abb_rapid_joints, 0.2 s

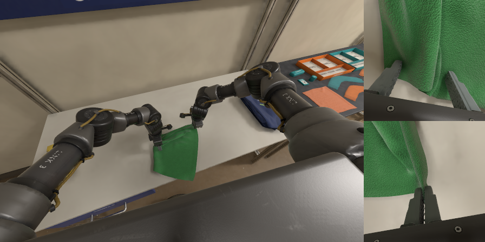R joints 78 23 -119 84 -47 -21 60, 567 -211 901, 26 0 -97, 97 0 26, 4. L joints 68 -6 -117 52 -58 -2 62, 515 31 840, -2 0 -100, -100 0 2, 73. Torso joints 919. Base. Head -14 54. Camera 120 -18 1605, 56 -14 -81, -25 -97 0
T_ROB_R: MoveAbsJ [77.9,23.5,-119.5,84.5,-47.4,-20.8,59.7], vmax, fine, tool0;
T_ROB_R: g_MoveTo 4.1;
T_ROB_L: MoveAbsJ [68.0,-5.8,-116.9,52.0,-58.3,-2.2,62.0], vmax, fine, tool0;
T_ROB_L: g_MoveTo 72.5;
Set_torso [919.1];
Set_base [0.0,0.0,0.0];
Set_head [-14.2,54.4];

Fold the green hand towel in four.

T_ROB_R: MoveAbsJ [77.9,23.4,-119.5,84.3,-47.5,-20.6,59.7], vmax, fine, tool0;
T_ROB_R: g_MoveTo 0.0;
T_ROB_L: MoveAbsJ [68.1,-5.6,-116.6,52.1,-58.8,-1.9,62.4], vmax, fine, tool0;
T_ROB_L: g_MoveTo 72.1;
Set_head [-14.3,54.4];
